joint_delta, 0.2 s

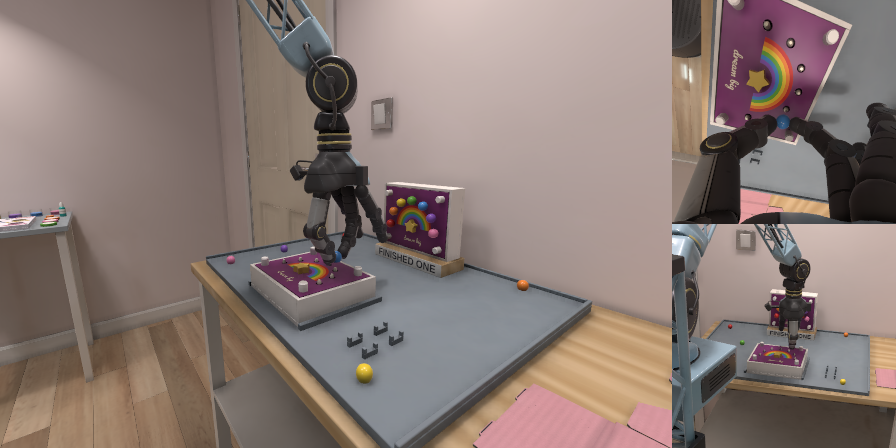R joints -14 51 -23 100 32 35 -55, 746 -33 108, 2 0 -100, 89 46 2, 15, tips 0 -22 176, 30 111 167, 0 17 178, -30 111 167. Torso joints 613. Camera 521 -548 280, 39 90 -22, 92 -40 -1

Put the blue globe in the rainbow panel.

R497504503498503498503485t500504499i500500500m500495498r500500500
